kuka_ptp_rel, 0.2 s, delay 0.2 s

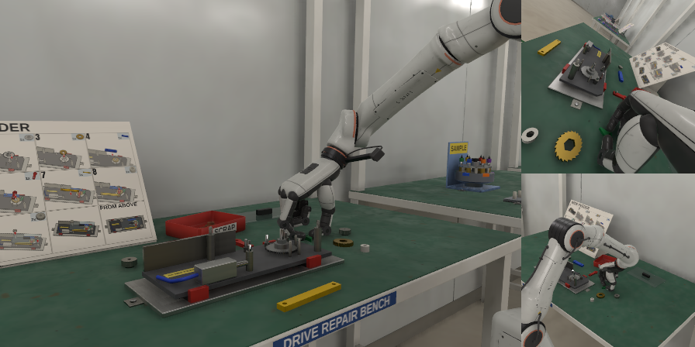R joints -19 27 97 29 63 -117, 560 318 -5, -1 1 -100, -3 100 1, 0, tips 25 50 152, 26 81 153, 9 61 98, -14 57 87, -30 57 79. Torso joints 367. Camera -282 726 259, 94 -33 -12, -33 -94 0

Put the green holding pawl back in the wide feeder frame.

PTP_REL {A1 -0.07, A2 -0.94, A3 -0.32, A4 -0.96, A5 1.00, A6 0.84}
SET_thumb({thumb_x 0.1, thumb_y 2.3, thumb_z -1.1})
SET_index({index_x 0.8, index_y -3.3, index_z -1.0})
SET_middle({middle_x 0.0, middle_y 0.0, middle_z -2.6})
SET_ring({ring_x -0.9, ring_y 0.2, ring_z -2.3})
SET_little({little_x -0.1, little_y 0.3, little_z -1.2})
